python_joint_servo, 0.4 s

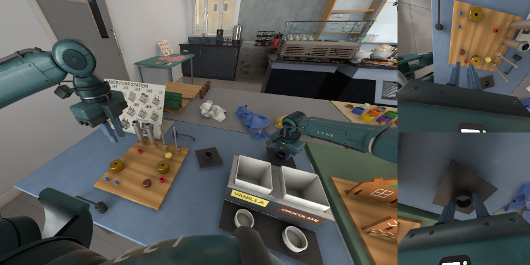R joints 92 21 -117 60 -91 66 -97, 628 -215 50, 20 -17 -97, 67 74 1, 40. L joints 120 83 -98 123 106 -106 -49, 327 352 260, 0 0 -100, 100 -4 0, 17. Torso joints 359. Base. Camera 111 26 518, 74 24 -63, 30 -95 0
right.servo_j([1.605, 0.372, -2.036, 1.040, -1.582, 1.150, -1.687])
right.gripper.move(0.040)
left.servo_j([2.088, 1.440, -1.704, 2.155, 1.844, -1.847, -0.861])
left.gripper.move(0.017)
torso.move(0.359)
base.move(0.000, 0.000, 0.000)

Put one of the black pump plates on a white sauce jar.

right.servo_j([1.812, 0.484, -2.037, 1.301, -1.536, 1.285, -1.572])
right.gripper.move(0.030)
left.servo_j([2.086, 1.442, -1.705, 2.156, 1.843, -1.845, -0.861])
torso.move(0.360)
